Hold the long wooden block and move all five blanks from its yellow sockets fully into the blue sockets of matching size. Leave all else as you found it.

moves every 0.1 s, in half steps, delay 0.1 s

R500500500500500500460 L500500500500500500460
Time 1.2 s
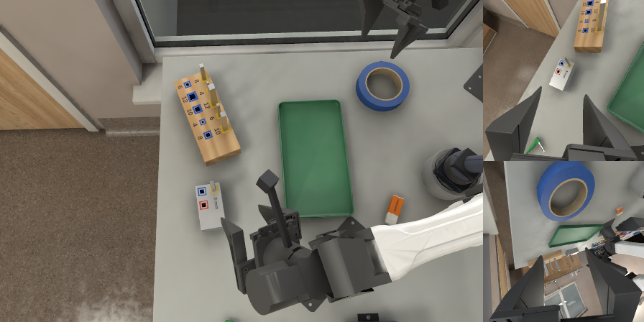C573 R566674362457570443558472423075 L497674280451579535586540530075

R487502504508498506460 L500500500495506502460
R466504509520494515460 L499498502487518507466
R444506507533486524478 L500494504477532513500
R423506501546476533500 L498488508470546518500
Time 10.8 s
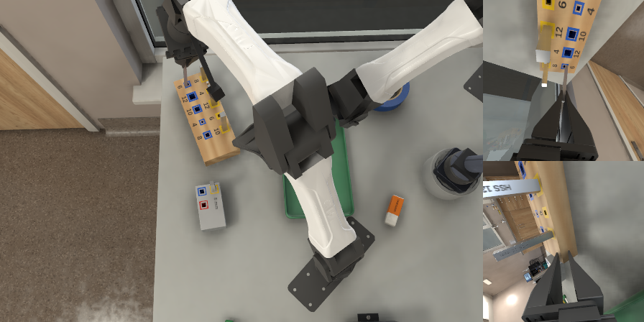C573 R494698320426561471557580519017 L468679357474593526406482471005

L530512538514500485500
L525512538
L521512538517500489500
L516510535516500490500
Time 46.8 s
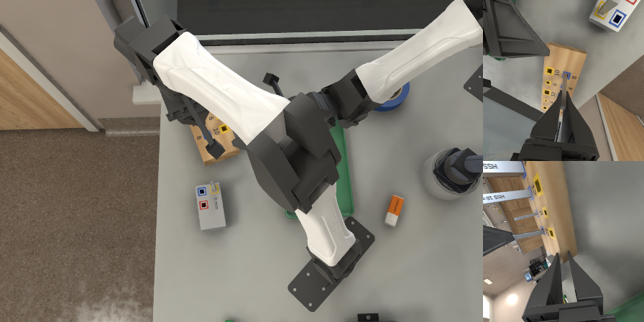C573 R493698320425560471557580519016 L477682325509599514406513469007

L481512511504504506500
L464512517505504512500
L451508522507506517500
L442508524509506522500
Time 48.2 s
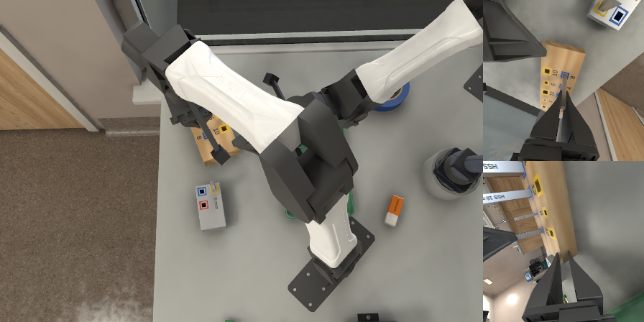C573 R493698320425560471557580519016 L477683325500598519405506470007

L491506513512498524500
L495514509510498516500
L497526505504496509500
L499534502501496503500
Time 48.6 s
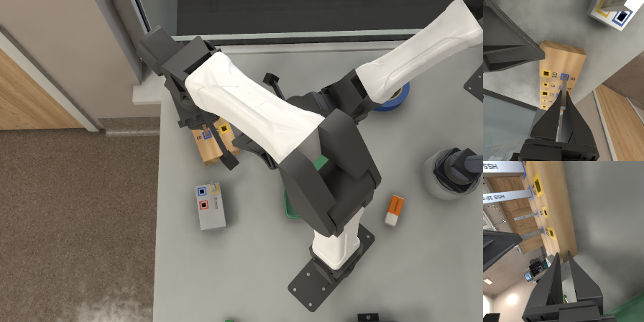C573 R493698320425560471557580519016 L478685324492597523405499470007

L500530500498498499500
L502524496496498498500
hold
hold
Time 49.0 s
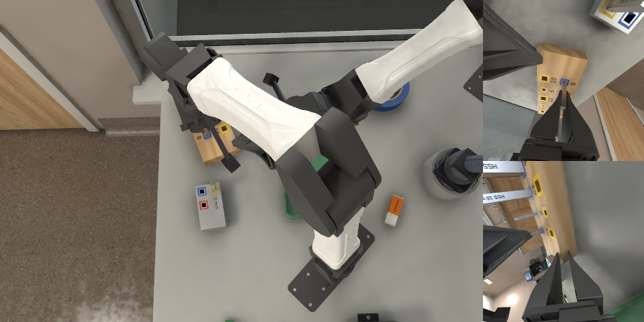C573 R493698320425560471557580519016 L478689324492597522405499470007

L502510496
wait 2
L501502498498498499519
L500496500
L503494495
R584614521506502445506 L508490488495498497500
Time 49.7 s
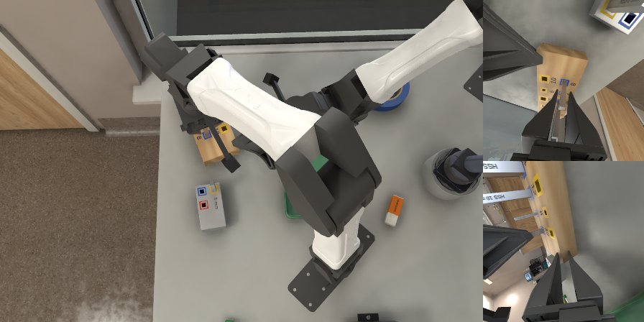C573 R493698320425560471557580519016 L478689324492597522405499470026

R568590517506502454500 L515478483494498495500
R548556511505500469500 L515458480
R534510508503500481500 L500434496503500504500
R529470508501500489500 L488418505512502511500
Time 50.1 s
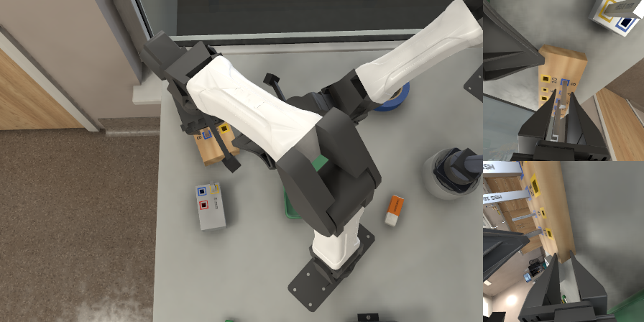C573 R494698320426561471558579519023 L479686324493597521405500470026

R545444514501500494500 L501426489520504517500
R562426519 L526440462524506519500
R582422524499500502500 L554456431526506520500
R601434532499500502540 L567466418527506523540
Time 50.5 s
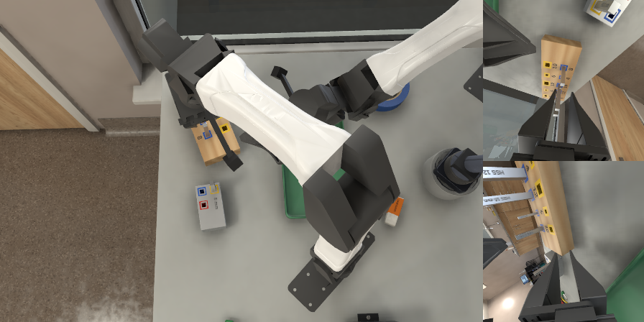C573 R499691321427562472559578520022 L479675322486595529405495469026

R611450537501500498540 L568470416528506524540
R608458540502502496539 L562472419528504524538
R586462533 L546476433523502521500
R566472525501502498500 L531482453519502516500
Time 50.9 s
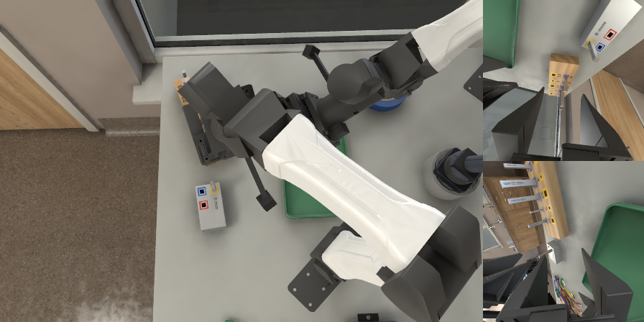C573 R514681327427562471559578520069 L490670307476589540406489469068

R543488518 L517490475
R526498511 L507494490
hold
R507502504
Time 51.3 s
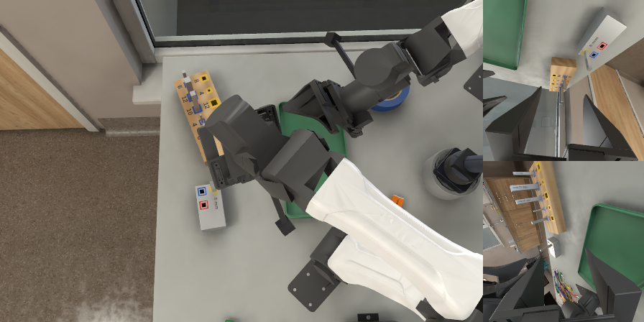C573 R522678330427562471559578520075 L495668301470584546407485468075

hold
hold
hold
hold
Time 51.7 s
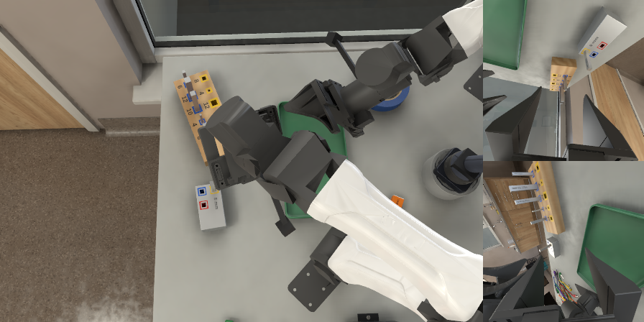C573 R523678330427562472559578520075 L495668301470584546407485468075

hold
hold
hold
hold
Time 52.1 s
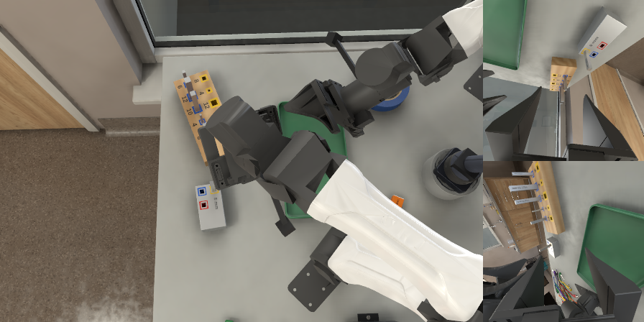C573 R523678330427562472559578520075 L495668301470584546407485468075

done
